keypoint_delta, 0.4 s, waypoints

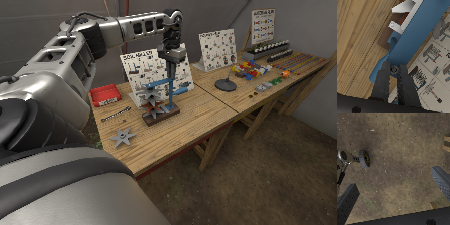R 489 208 -368, 0 100 0, 74 0 -68, 110. L 11 275 547, 0 100 0, -77 0 64, 12. Base. Head 43 43. Camera 1299, 0 68 73, 100 0 0

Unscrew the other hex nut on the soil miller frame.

R500500500 L500500499504500479495500525 B500500500 E500500
